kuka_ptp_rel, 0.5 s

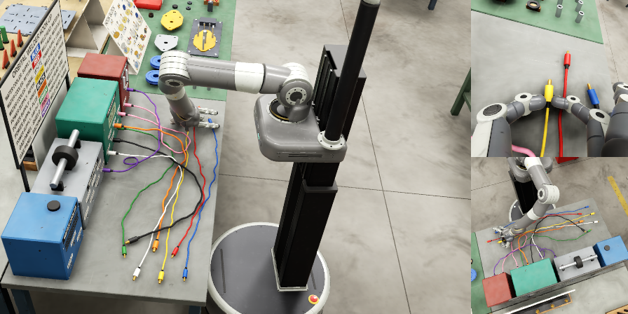R joints -1 79 -34 110 70 -10 108, 377 -409 12, -13 -65 -75, -99 4 14, 8, tips 0 -18 157, 30 117 163, 0 13 162, -30 122 160. Torso joints 920. Base. Camera 465 1417 1490, -13 -73 -67, -99 8 9

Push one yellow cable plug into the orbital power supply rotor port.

PTP_REL {A1 -2.34, A2 -12.34, A3 1.64, A4 11.30, A5 -9.32, A6 -13.41, A7 4.16}
GRIP(0.0)
SET_torso({t1 2.0})
